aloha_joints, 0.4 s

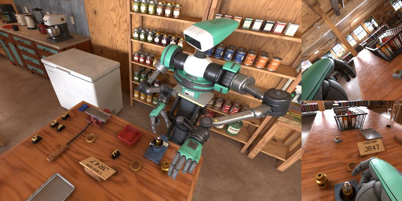R joints 38 19 -50 121 11 -87 94, 462 52 164, 22 58 -79, 93 -36 0, 48, tips 15 3 124, 16 90 125, 6 43 74, -10 40 66, -21 39 60. L joints 111 55 -118 101 20 -43 91, 656 251 242, 58 3 -81, -81 -4 -58, 46, tips 15 -16 124, 24 -77 125, 6 -77 125, -10 -40 66, -22 -39 59. Torso joints 368. Base. Camera 944 328 794, -62 -47 -62, -64 77 6
[1.938, 0.963, -2.065, 1.755, 0.350, -0.748, 1.588, 0.48, 0.015, -0.016, 0.124, 0.024, -0.077, 0.125, 0.006, -0.077, 0.125, -0.010, -0.040, 0.066, -0.022, -0.039, 0.059, 0.663, 0.337, -0.874, 2.114, 0.184, -1.512, 1.640, 0.50, 0.015, 0.003, 0.124, 0.016, 0.090, 0.125, 0.006, 0.043, 0.074, -0.010, 0.040, 0.066, -0.021, 0.039, 0.060, 0.368, 0.000, 0.000, 0.000]

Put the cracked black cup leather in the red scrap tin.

[1.939, 0.964, -2.065, 1.755, 0.351, -0.747, 1.587, 0.47, 0.015, -0.016, 0.124, 0.024, -0.077, 0.125, 0.006, -0.077, 0.125, -0.010, -0.040, 0.065, -0.021, -0.039, 0.059, 0.586, 0.378, -0.917, 2.014, 0.088, -1.364, 1.708, 0.50, 0.015, 0.003, 0.124, 0.016, 0.090, 0.125, 0.006, 0.043, 0.074, -0.010, 0.040, 0.066, -0.021, 0.039, 0.059, 0.368, 0.000, 0.000, 0.000]
